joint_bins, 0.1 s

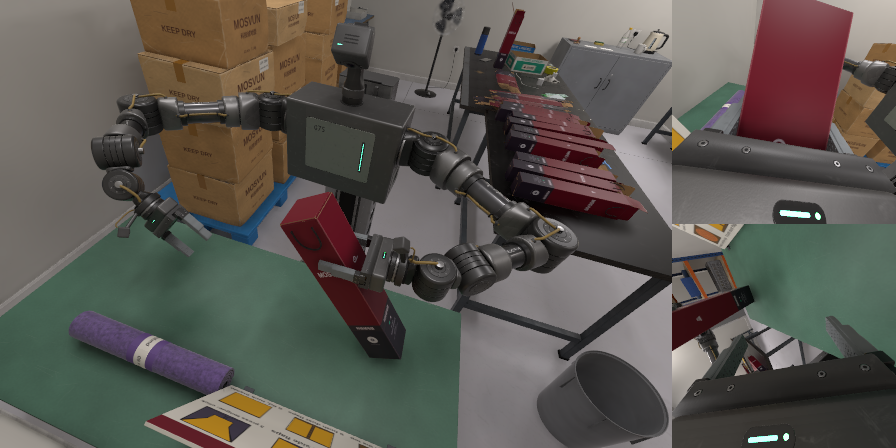R joints 93 53 -89 96 -54 39 -36, 541 -213 184, -6 78 -63, 5 -62 -78, 110. L joints 79 60 -79 112 -9 34 -96, 517 142 313, 7 -100 -3, -100 -7 0, 85. Torso joints 663. Base. Camera 934 274 786, -70 -22 -68, -37 92 9

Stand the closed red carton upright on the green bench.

128 128 128 128 128 128 128 255 122 133 132 126 137 136 130 173 128 128 128 128
